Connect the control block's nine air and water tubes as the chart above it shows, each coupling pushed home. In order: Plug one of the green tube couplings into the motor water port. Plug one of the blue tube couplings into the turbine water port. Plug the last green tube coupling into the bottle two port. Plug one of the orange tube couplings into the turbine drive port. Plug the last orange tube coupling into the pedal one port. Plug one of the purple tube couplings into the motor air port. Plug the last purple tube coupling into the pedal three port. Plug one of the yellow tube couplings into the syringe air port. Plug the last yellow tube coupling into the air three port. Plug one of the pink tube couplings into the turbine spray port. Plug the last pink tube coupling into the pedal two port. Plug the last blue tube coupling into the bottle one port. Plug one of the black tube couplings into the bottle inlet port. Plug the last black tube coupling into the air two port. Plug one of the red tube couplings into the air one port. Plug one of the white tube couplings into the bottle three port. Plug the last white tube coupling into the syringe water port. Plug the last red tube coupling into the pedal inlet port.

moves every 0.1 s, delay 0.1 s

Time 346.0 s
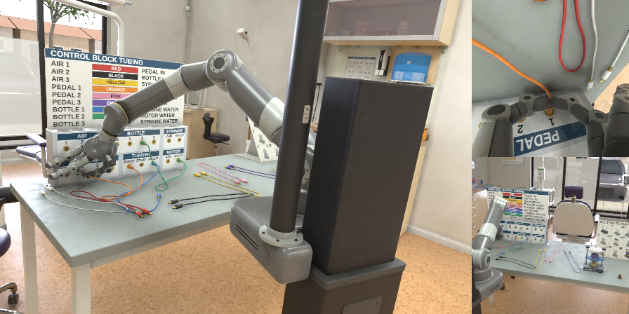C513 R371597539452587513434474430002t500485657i530621660m500510660r470619662e490494506

R501501501t500489501i500503497m500516500
Rt500497500i500503497m500504501
Rt500501500i500503497m500498501
Ri500503497
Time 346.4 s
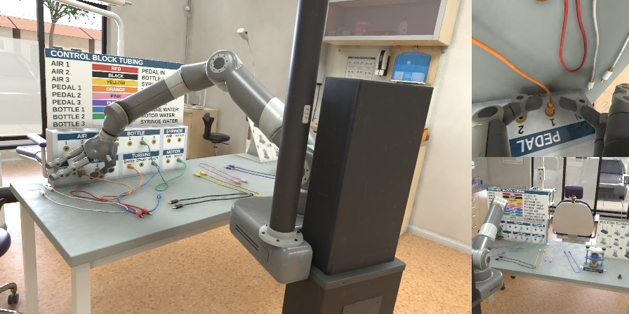C513 R371597540452587513434474430027t500475658i530620661m500525660r470619662e490494506

R502497499t500502500i500503497m500497500
R505493498i500503497
R511488493i500503497
R517484486i500506494
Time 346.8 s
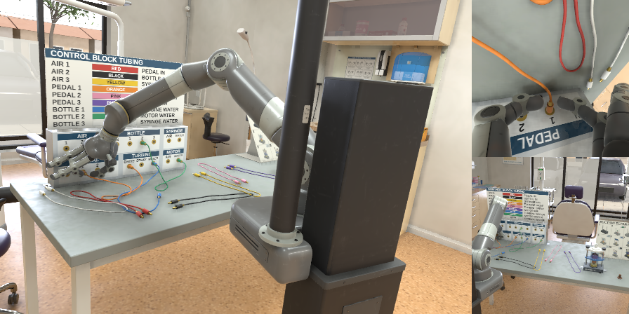C513 R373595539452587513434474430021t500477658i530618663m500521660r470619662e492490505

R524479478i500507494
R529475475
R534475482i500503497
R537479495i500503497
